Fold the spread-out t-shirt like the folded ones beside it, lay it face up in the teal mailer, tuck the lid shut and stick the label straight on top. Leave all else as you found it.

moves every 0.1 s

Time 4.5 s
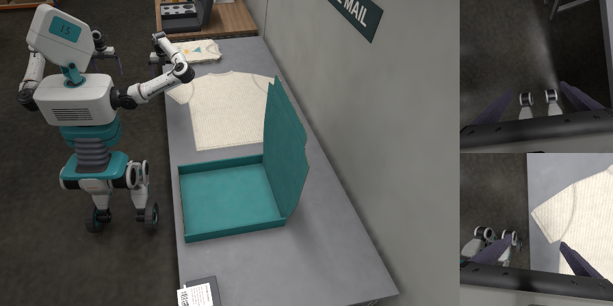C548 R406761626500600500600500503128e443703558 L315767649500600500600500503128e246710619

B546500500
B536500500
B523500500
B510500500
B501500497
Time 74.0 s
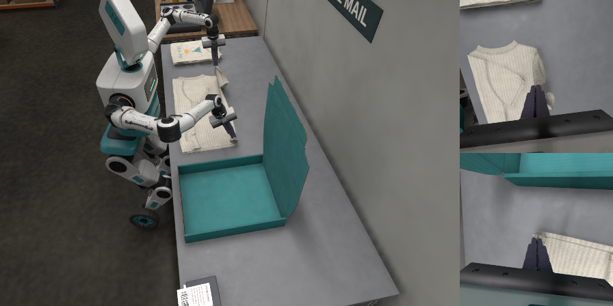C548 R502781530537592508409538482002e438705462 L475752652505600502598494520002e409697691

R490500498501499495500 L468504494
R490501497501500495500 L469508494
R490503498501500495500 L469511494
R490504498501500495500e493498491 L470514494499500501500
R490504498501500495500 L472515494
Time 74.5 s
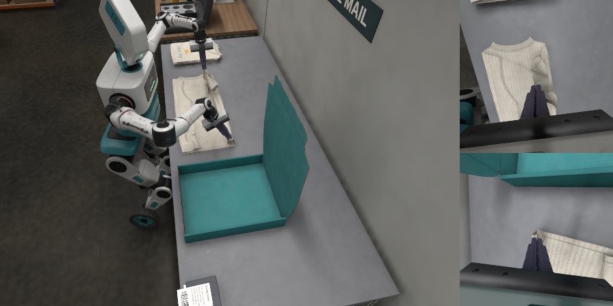C548 R497782529546588510414547483002e434705456 L457757649505600501598495520002e399706697

R491504498501500495500 L473518494500500502500
R492506498501500495500 L475521495500500502500
R493506498501500495500 L477523495
R493507499501500495500 L478524495499500502500
R494508499501500495500 L481527496
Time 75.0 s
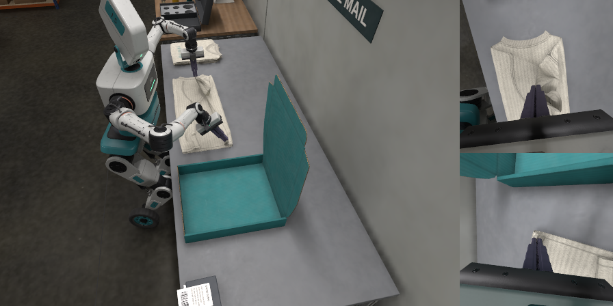C548 R492785528555583512419556484002e431708452 L444768646503600501598497520002e392715700

R495508499501500495500 L484529497
R496508499501500494500 L487529498500500501500
R497508499502500494500 L490529498
R497508499502500495500 L494528498499500501500
R498507500501500496500 L496525499499500501500
